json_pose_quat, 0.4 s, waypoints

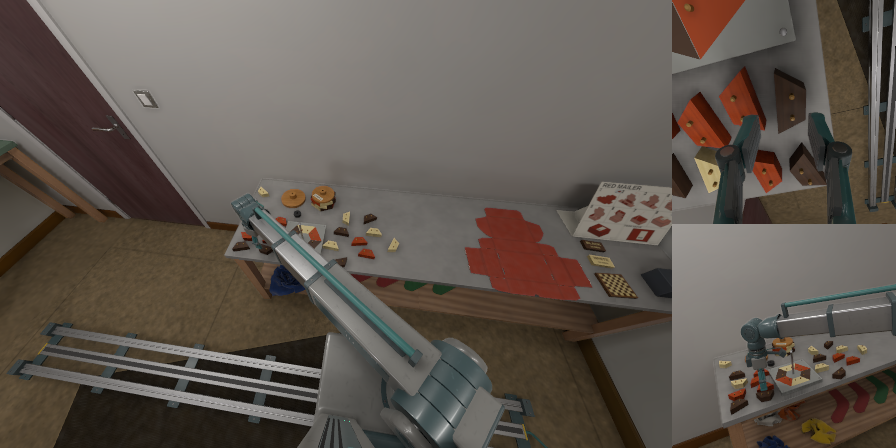R 509 571 73, 0 0 -100, -98 21 0, 44. Base. Camera 28 180 899, 60 8 -80, 14 -99 0
{"arm": {"position": [0.509, 0.571, 0.073], "rotation": [0.002, 0.630, -0.776, 0.000], "gripper": 0.044}, "base": [0.000, 0.000, 0.000]}

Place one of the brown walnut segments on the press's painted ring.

{"arm": {"position": [0.501, 0.571, 0.057], "rotation": [0.002, 0.630, -0.777, 0.000], "gripper": 0.040}}
